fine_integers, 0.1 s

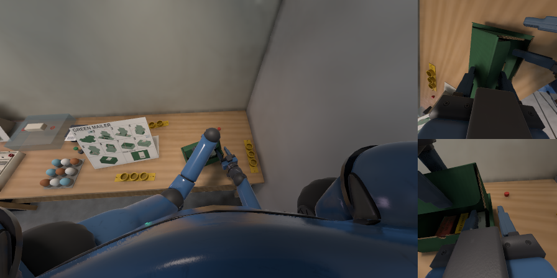R 488 -151 105, 94 25 -21, 26 -97 0, 46. L 511 -58 157, 32 9 -95, -91 -25 -33, 54. Base. Camera 98 -10 902, 52 -8 -85, -15 -99 0
48758,-15146,10479,-23014,-3035,-18619,4595,51063,-5833,15722,-22798,17313,-2922,5359,0,0,0

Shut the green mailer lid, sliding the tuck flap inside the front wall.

47282,-15615,10165,-22944,-3168,-18659,4595,50963,-5822,15623,-22809,17297,-2920,6187,-4,-5,-1
